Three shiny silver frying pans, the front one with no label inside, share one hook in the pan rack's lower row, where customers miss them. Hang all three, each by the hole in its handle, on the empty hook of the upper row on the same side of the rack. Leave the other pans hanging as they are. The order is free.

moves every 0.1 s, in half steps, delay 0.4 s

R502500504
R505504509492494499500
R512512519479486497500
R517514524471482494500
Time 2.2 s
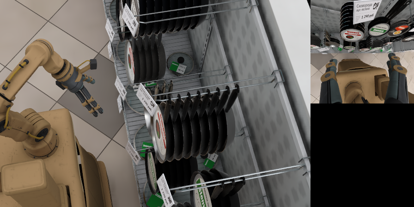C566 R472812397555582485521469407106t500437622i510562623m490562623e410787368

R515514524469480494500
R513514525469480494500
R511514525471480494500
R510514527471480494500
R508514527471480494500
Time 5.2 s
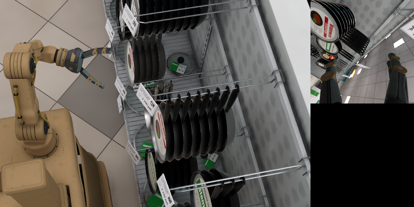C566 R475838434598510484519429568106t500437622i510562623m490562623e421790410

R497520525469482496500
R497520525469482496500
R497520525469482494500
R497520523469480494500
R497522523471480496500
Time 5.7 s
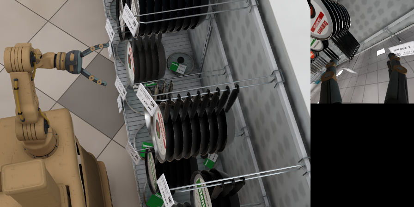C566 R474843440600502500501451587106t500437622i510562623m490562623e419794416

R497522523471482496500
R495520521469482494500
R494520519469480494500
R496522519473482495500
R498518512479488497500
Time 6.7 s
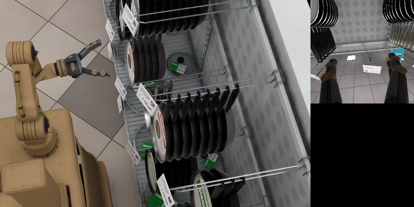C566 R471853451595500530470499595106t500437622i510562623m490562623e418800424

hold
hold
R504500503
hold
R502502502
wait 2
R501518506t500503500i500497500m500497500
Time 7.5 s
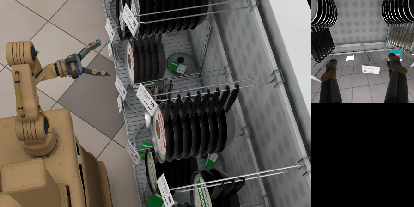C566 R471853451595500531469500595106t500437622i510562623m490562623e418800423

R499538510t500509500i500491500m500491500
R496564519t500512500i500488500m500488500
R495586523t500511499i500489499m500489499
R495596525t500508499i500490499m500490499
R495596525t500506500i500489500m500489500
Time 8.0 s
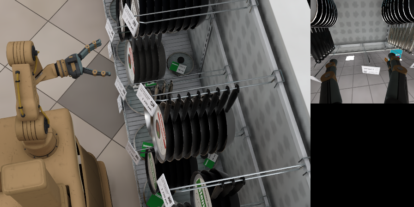C566 R471856451595500531469500595106t500438623i510560624m490560624e418804427

R495596523t500506500i500488500m500488500
R495596523t500506500i500488500m500488500
R495596525t500507500i500488500m500488500
R495592523t500508500i500494500m500494500
R496568517t500508500i500495500m500495500
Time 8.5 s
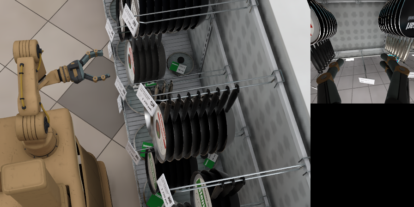C566 R469879457595499531469500595075t500453622i510543623m490543623e415829439

R497540510t500509500i500496500m500496500
R499522506t500509500
R501514504t500503500i500497500m500497500
R502508504t500513498i500488498m500488498
Rt500501500i500499500m500499500
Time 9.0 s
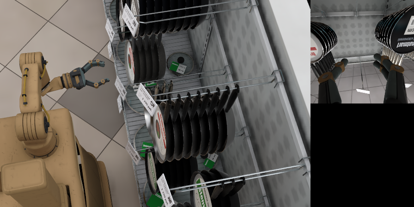C566 R468901462595499531469500595052t500464622i510530623m490530623e414849440

Rt500501500
hold
hold
hold
hold
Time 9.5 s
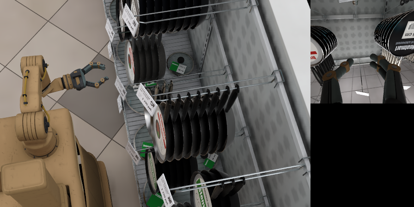C566 R468904463595500531469500595035t500474622i510523623m490523623e415851440

R500504500
R500512500e500514500
R502522502e500522500
R502530502e500530500
R502538502e500538500
R500544502e500544500
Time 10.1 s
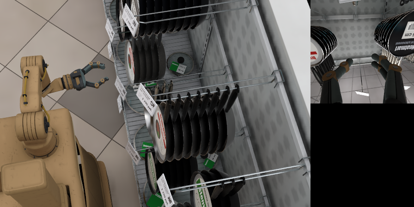C566 R467905463595500531469500595040t500472622i510527623m490527623e414852440

R500550500e500550498
R502544500e500544498
R502534500e500534500
R502534502e500534500
R502532502e500532500
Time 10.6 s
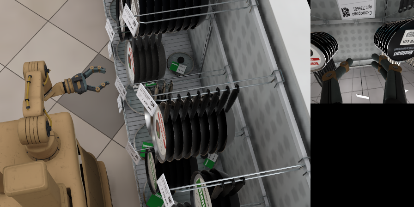C566 R467916463595500531469500595040t500472622i510527623m490527623e414863439

R502532502e500532500
R500532500e498530500
R500534500e498532500
R502534502e500534500
R502532502e500534500
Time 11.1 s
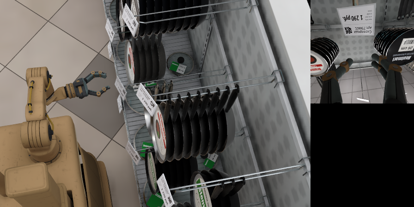C566 R468925463595500531469500595040t500472622i510527623m490527623e415872439

R502532500e500532500
R500534500e500534500
R500534502e500534500
R502532502e500532500
R502530500e500530500
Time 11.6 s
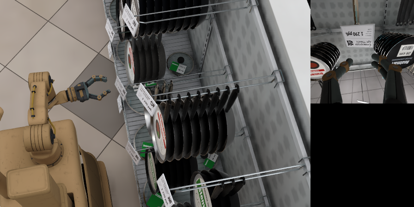C566 R468934463595500531469500595040t500472622i510527623m490527623e415881439

R502530500e500530500
R500530500e500530500
R500530500e500530500
R502530502e500530500
R502530502e500530502
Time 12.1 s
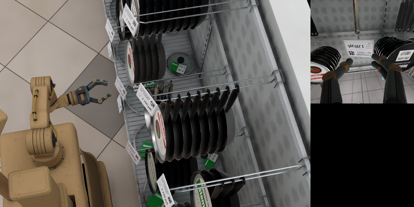C566 R468943463595500531469500595040t500472622i510527623m490527623e415890439

R500536500e500536502
R500544500e500544500
R502540502e500540500
R502536502e500538500
R500536500e500536500
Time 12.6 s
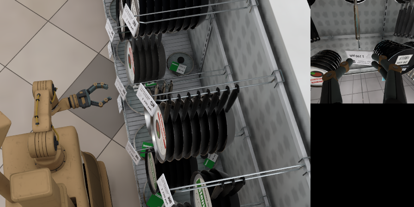C566 R468952463595500531469500595040t500472622i510527623m490527623e415899439

R500536500e500536500
R502538502e500536500
R502538502e500538500
R500536500e500536500
R500534500e500534500
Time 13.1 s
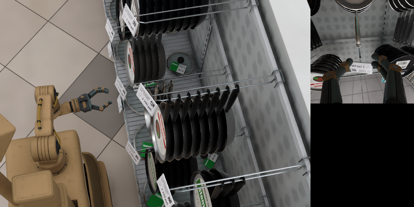C566 R467962463595500531469500595040t500472622i510527623m490527623e414909439

R502532500e500532500
R502526500e500526502
R500516502e498516502
R500508502
hold
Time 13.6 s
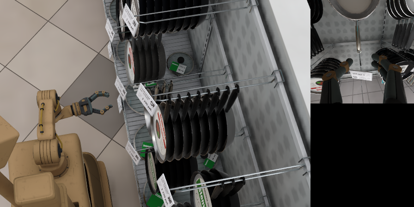C566 R468972463595500531469500595040t500472622i510527623m490527623e415919439

R502502500
hold
hold
R517502504
R535500508
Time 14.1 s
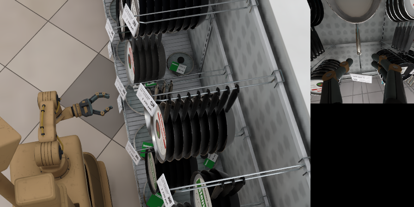C566 R468974463595500531469500595040t500472622i510527623m490527623e415921440

R560500511500502500500
R579500516
R589502519
R593502518
R593500518
R593500520
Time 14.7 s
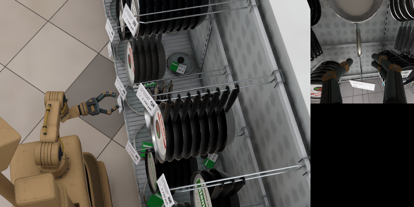C566 R480974466595500530470500595040t500472622i510527623m490527623e425921440

R593500520
R587500517
R562500512
R535500508
R519500506
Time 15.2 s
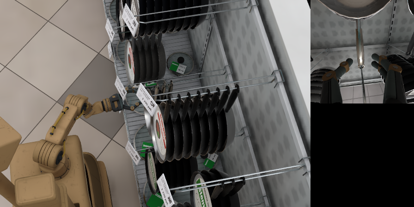C566 R505973471595500530470500595040t500472622i510527623m490527623e443924435

R511502505
R506502503
hold
hold
hold
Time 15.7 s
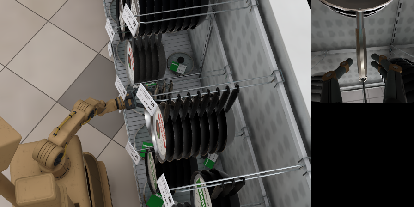C566 R515973473595500530470500595040t500472622i510527623m490527623e448927432

hold
hold
R498500500
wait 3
R508500501t500501500i500499500m500499500
R514500502t500509498i500493499m500493499
R518500502t500502500i500498500m500498500
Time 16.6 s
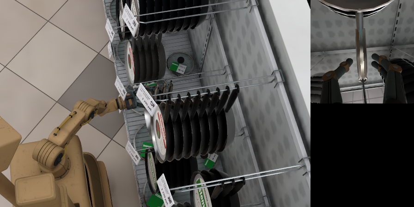C566 R515973473595500530470500595040t500472622i510527623m490527623e448927432

R516498502t500507499i500494499m500494499
R510500501t500499501i500500501m500500501
hold
hold
Rt500502501i500497500m500497500
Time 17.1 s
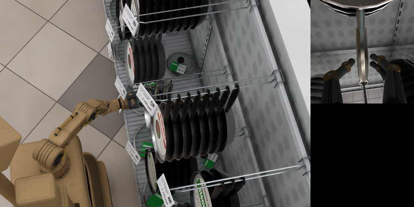C566 R519973473595500530470500595032t500477621i510523623m490523623e450929431

Rt500505500i500494499m500494499
Rt500505500
Rt500506500i500494500m500494500
Rt500505500i500495500m500501500
Rt500501500i500498500m500501500
Rt500512495i500491497m500490497
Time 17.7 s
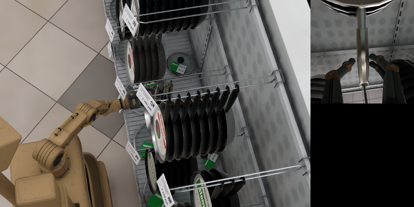C566 R519973473595500530470500595026t500480622i510520623m490520623e450929431

Rt500524488i500481492m500480493
R500498502t500531480i500474487m500474488
R500492502t500530482m500476489
R500486500t500530482m500475489
R500486500i500474488
